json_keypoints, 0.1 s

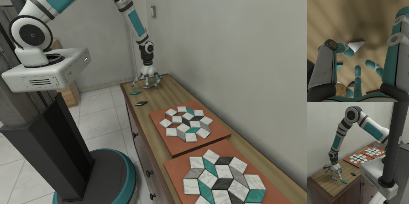R 473 290 844, 0 -1 -100, 40 -92 1, 41, tips 0 -28 132, 111 -36 131, 17 22 133, -17 23 133, -113 -37 129. Base. Camera 486 -600 1315, 0 82 -57, 100 -4 -6
{"arm": {"points": [472.7, 290.8, 963.7, 460.9, 318.0, 843.6, 484.9, 262.4, 843.9], "thumb": [0.0, -28.1, 132.4], "index": [111.1, -36.0, 130.9], "middle": [17.0, 22.5, 132.9], "ring": [-17.2, 23.0, 133.2], "little": [-112.6, -36.7, 129.2]}, "base": [0.0, 0.0, 0.000]}

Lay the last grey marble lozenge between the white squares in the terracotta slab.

{"arm": {"points": [461.3, 309.7, 953.4, 452.0, 339.0, 833.4, 470.0, 280.7, 833.3], "thumb": [0.0, -27.9, 132.3], "index": [113.3, -36.7, 128.6], "middle": [16.9, 21.9, 132.8], "ring": [-17.1, 23.1, 133.2], "little": [-112.6, -36.6, 129.1]}, "base": [0.0, -0.1, 0.000]}
